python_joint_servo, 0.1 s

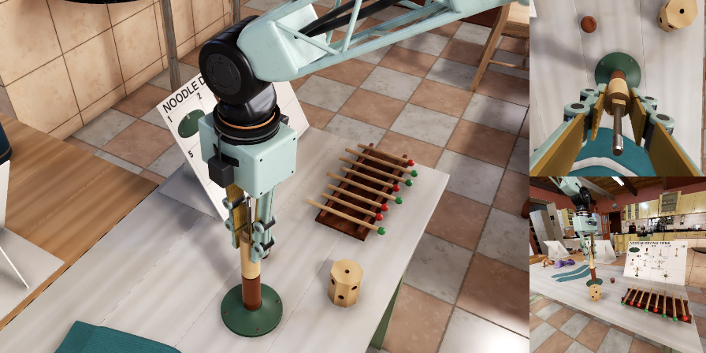R joints 4 49 76 0 54 -80, 960 -65 204, 0 0 -100, -97 25 0, 33. Torso joints 143. Camera 653 400 856, 38 -63 -67, -86 -51 0
arm.servo_j([0.070, 0.863, 1.328, 0.000, 0.948, -1.390])
arm.gripper.move(0.033)
torso.move(0.143)

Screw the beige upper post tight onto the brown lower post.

arm.servo_j([0.070, 0.864, 1.328, -0.001, 0.949, -1.023])
arm.gripper.move(0.019)
